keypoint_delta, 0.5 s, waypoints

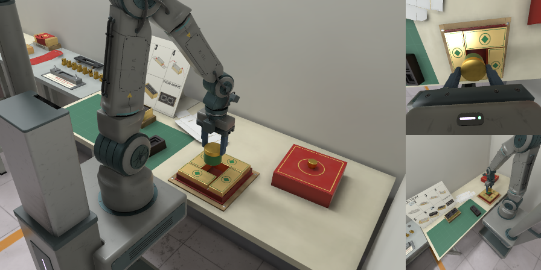R 57 655 904, -1 100 0, 80 0 -60, 59. Base. Camera 777, 2 56 83, 100 -3 0

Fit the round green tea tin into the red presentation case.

R509510493506500496495499504 B500500500
